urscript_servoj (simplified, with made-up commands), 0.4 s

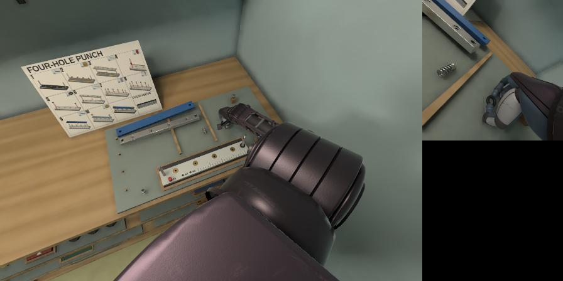R joints -11 40 3 78 26 -37 26, 381 -459 10, 0 0 -100, 89 -45 0, 9, tips 15 24 90, 15 53 92, 5 37 54, -9 35 49, -18 34 44. Torso joints 814. Base. Head -48 60. Camera 93 -53 718, 33 -37 -87, -75 -67 0
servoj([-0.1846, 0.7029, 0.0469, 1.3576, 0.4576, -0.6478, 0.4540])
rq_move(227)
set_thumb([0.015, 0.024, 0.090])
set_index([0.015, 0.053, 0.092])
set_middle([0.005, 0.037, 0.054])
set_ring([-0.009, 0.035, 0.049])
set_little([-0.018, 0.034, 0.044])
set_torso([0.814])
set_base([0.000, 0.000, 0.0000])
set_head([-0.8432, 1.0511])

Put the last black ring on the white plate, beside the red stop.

servoj([-0.2103, 0.7222, 0.0688, 1.4225, 0.4616, -0.6945, 0.4733])
rq_move(255)
set_thumb([0.014, 0.027, 0.089])
set_index([0.016, 0.049, 0.090])
set_little([-0.017, 0.033, 0.045])
set_base([0.000, 0.000, 0.0001])
set_head([-0.8413, 1.0499])
